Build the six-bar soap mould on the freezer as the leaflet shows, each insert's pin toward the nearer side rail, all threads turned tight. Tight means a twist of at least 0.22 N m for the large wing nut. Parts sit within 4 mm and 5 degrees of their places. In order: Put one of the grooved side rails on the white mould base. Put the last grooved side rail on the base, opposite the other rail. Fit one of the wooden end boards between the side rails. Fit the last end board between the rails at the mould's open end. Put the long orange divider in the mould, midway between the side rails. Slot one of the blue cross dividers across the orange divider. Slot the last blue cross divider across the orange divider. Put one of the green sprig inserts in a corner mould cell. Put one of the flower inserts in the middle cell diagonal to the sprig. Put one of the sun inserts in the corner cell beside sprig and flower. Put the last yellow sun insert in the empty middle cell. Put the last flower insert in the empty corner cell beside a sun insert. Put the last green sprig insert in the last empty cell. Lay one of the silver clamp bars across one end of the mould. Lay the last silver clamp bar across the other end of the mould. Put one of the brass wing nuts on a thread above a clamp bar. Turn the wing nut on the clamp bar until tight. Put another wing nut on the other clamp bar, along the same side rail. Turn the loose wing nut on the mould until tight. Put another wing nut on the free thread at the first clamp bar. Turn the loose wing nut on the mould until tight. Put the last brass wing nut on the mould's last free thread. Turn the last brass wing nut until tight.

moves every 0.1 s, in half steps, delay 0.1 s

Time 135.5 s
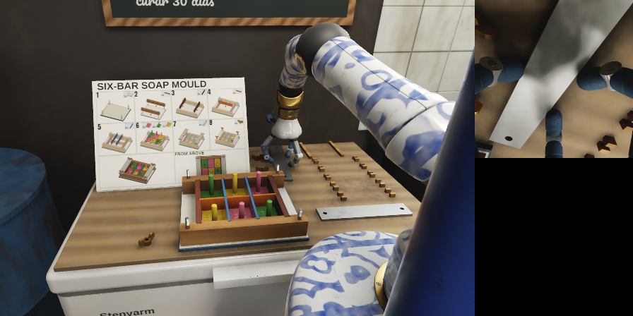C528 R537618472500600501600500501054t500460640i526517633m471517635e538522397

Rt500511495i495496497m508495496
R503506499
Rt500509497i495495498m504495498
hold
R503496499i498495498m501495499
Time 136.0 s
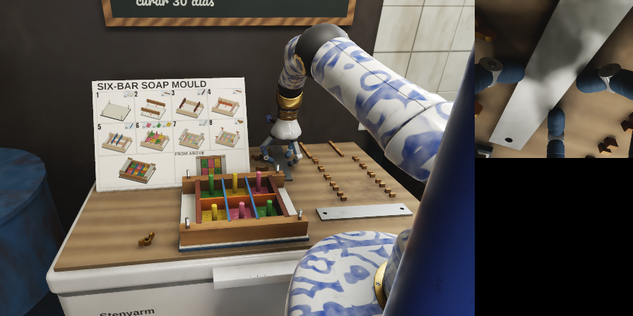C528 R537618472500600501600500501049t500461638i524517632m475517633e538522397

R503490499
R502480501
R503472499
R507468500
